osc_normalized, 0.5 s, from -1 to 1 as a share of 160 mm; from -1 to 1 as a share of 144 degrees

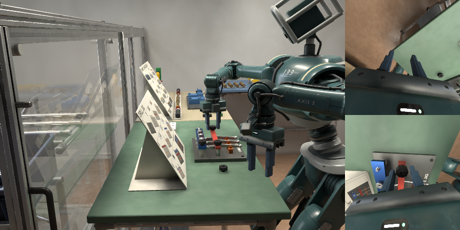R 363 -213 78, 0 0 -100, -96 -27 0, 39. L 298 403 134, 0 0 -100, 63 -78 0, 46. Base. Camera 505 1224 493, 3 -97 -24, -100 -2 -4

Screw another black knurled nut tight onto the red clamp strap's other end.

[0.002, -0.001, 0.001, 0.000, 0.001, 0.436, 0.29, 0.000, 0.000, 0.000, 0.000, 0.000, 0.000, 0.17, 0.000, 0.000, 0.000]
